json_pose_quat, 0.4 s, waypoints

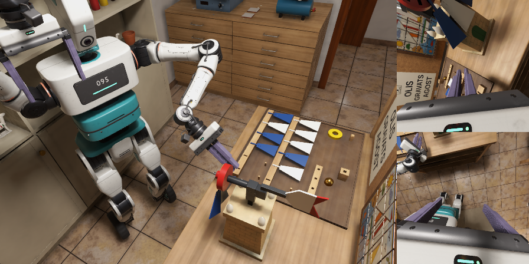R 331 -171 517, 0 0 -100, 0 -100 0, 128. L 643 191 130, 80 18 -58, -39 -57 -72, 9. Base. Camera 1049 -259 888, -58 44 -69, 66 75 -8
{"right": {"position": [0.331, -0.171, 0.517], "rotation": [0.001, -1.000, 0.000, 0.000], "gripper": 0.128}, "left": {"position": [0.643, 0.191, 0.130], "rotation": [0.280, -0.808, 0.368, -0.366], "gripper": 0.009}, "base": [0.000, 0.000, 0.000]}

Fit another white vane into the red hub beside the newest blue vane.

{"right": {"position": [0.331, -0.172, 0.516]}, "left": {"position": [0.671, 0.289, 0.118], "rotation": [0.160, -0.905, 0.067, -0.388], "gripper": 0.010}}
